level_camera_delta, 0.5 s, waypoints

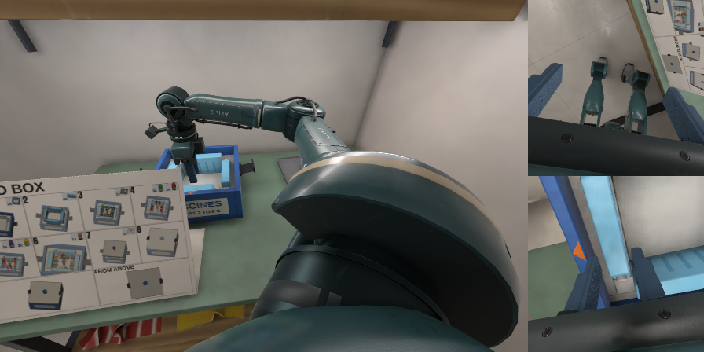R -207 351 461, 0 100 0, -13 0 99, 34. L -430 119 52, 0 100 0, 51 0 86, 110. Base. Head -59 38. Camera 1309, 0 61 79, 100 0 0

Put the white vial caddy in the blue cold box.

R671502584500504499512 L500500500 B500500500
